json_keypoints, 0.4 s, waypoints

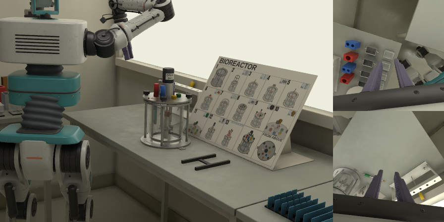R 393 -318 296, -6 -25 -97, 95 -32 3, 33. L 459 130 331, 0 0 -100, -50 -86 0, 35. Base. Camera -1907 -467 607, 97 -2 -24, -1 -100 4
{"right": {"points": [400.1, -288.6, 412.4, 368.2, -309.7, 295.6, 418.3, -326.7, 297.0]}, "left": {"points": [459.2, 129.9, 451.1, 445.7, 106.4, 331.1, 473.2, 153.7, 331.2]}, "base": [0.0, 0.0, 0.000]}

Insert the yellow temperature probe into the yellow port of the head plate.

{"right": {"points": [450.1, -420.4, 371.2, 434.3, -452.8, 253.7, 487.0, -448.8, 257.5]}, "left": {"points": [459.4, 129.9, 451.0, 445.9, 106.5, 330.9, 473.4, 153.8, 331.1]}}
